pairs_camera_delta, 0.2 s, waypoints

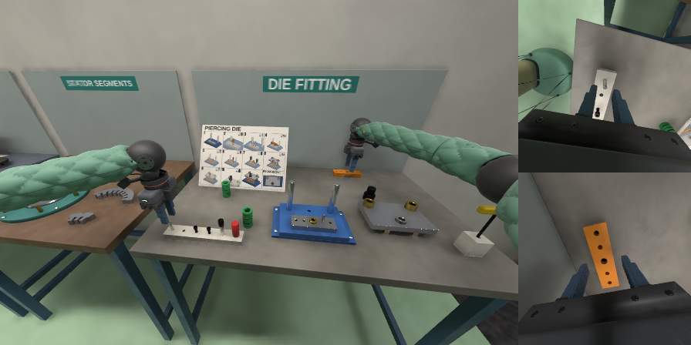R 478 -31 914, 0 87 49, -13 48 -87, 60. L -293 140 555, 1 87 49, 12 -49 87, 28. Base. Camera 474, 0 -87 -49

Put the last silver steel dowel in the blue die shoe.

R: position x=+0 y=+0 z=+0 | L: position x=-1 y=+15 z=+9 | base forward=+0 left=+0 turn_left=+0.0
